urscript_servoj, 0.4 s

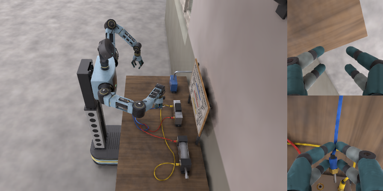R joints 90 31 -98 95 90 -81 -38, 478 -97 946, -1 1 -100, -19 98 1, 0, tips 18 -8 132, 19 8 132, -19 10 131, -19 -16 131. L joints 11 141 -31 138 -57 49 172, 292 380 1011, -1 0 -100, -92 39 0, 36, tips 19 26 131, 19 -26 131, -19 -26 131, -19 26 131. Torso joints 729. Base. Camera 345 -1311 2342, 1 69 -72, 100 1 1
servoj([1.5676, 0.5495, -1.7173, 1.6561, 1.5652, -1.4213, -0.6548]) # right
rq_move(255) # right
set_thumb([0.018, -0.008, 0.132]) # right
set_index([0.019, 0.008, 0.132]) # right
set_middle([-0.019, 0.010, 0.131]) # right
set_ring([-0.019, -0.016, 0.131]) # right
servoj([0.1963, 2.4583, -0.5354, 2.4015, -0.9990, 0.8509, 3.0069]) # left
rq_move(172) # left
set_thumb([0.019, 0.026, 0.131]) # left
set_index([0.019, -0.026, 0.131]) # left
set_middle([-0.019, -0.026, 0.131]) # left
set_ring([-0.019, 0.026, 0.131]) # left
set_torso([0.729])
set_base([0.000, 0.000, 0.0000])

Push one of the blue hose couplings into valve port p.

servoj([1.5181, 0.4867, -1.7559, 1.4062, 1.5562, -1.3574, -0.6451]) # right
set_thumb([0.019, 0.012, 0.121]) # right
set_index([0.019, -0.020, 0.114]) # right
set_middle([-0.019, -0.016, 0.116]) # right
set_ring([-0.019, 0.009, 0.118]) # right
servoj([0.2035, 2.4614, -0.5352, 2.4026, -0.9938, 0.8570, 3.0037]) # left
set_index([0.019, -0.027, 0.131]) # left
set_torso([0.727])
